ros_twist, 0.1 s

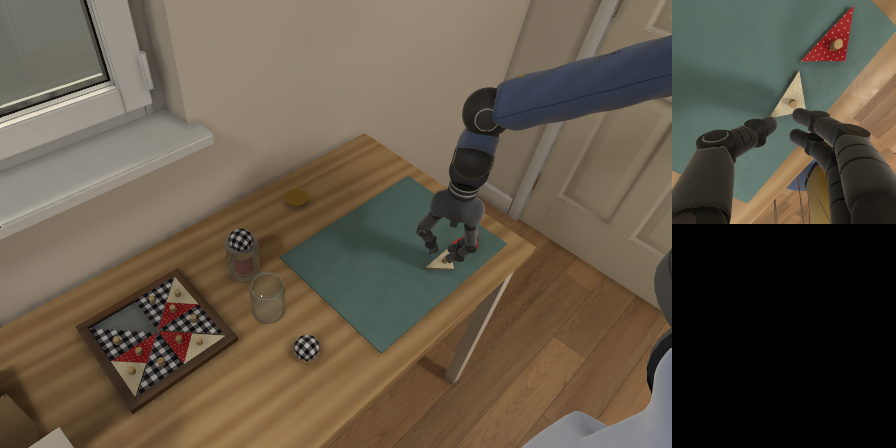R 355 -697 837, 0 1 -100, -98 -21 0, 18, tips 0 -21 177, 15 20 178, -15 19 178. Camera 266 100 1691, 29 -63 -72, -88 -47 6

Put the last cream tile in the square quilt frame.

twist: {linear: {x: -0.033, y: -0.032, z: -0.066}, angular: {x: 0.00, y: 0.00, z: 0.00}}
gripper: {position: 0.018}
thumb: {thumb_x: 0.000, thumb_y: 0.000, thumb_z: 0.000}
index: {index_x: 0.000, index_y: 0.000, index_z: 0.000}
middle: {middle_x: 0.000, middle_y: 0.000, middle_z: 0.000}
